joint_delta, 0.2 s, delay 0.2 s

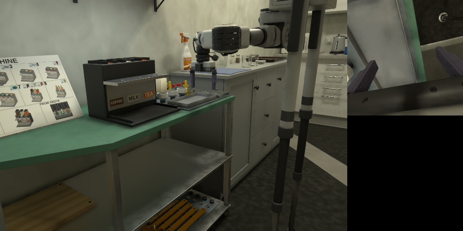R joints -89 88 91 140 91 91 40, 537 101 894, 0 -1 -100, -100 1 0, 110. Torso joints 642. Base. Camera -147 1172 1103, 61 -74 -27, -78 -63 -3

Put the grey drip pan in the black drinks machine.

R477471592496586463516433 B500500500
